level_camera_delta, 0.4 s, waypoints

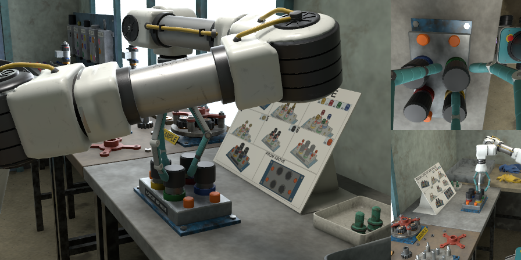R -44 335 955, 0 100 0, -100 0 2, 51, tips 0 -32 200, 28 16 199, -28 16 199. Camera 433, 0 25 97, 100 0 0

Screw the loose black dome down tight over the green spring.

R500500500500385500501t500500500i500500500m500500500
